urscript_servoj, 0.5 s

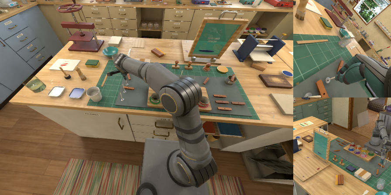R joints -33 31 13 79 -34 42 47, 504 355 81, 0 0 -100, 96 27 0, 0, tips 13 31 105, 14 42 105, 5 36 61. Torso joints 470. Base. Head 6 54. Camera 12 167 572, 58 6 -81, 10 -99 0
servoj([-0.5766, 0.5417, 0.2234, 1.3717, -0.6017, 0.7266, 0.8191])
rq_move(255)
set_thumb([0.013, 0.031, 0.105])
set_index([0.014, 0.042, 0.105])
set_middle([0.005, 0.036, 0.061])
set_torso([0.470])
set_base([0.000, 0.000, 0.0000])
set_head([0.1019, 0.9504])

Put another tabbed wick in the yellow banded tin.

servoj([-0.5784, 0.5431, 0.2213, 1.3757, -0.6040, 0.7213, 0.8233])
rq_move(254)
set_thumb([0.013, 0.032, 0.104])
set_index([0.014, 0.043, 0.106])
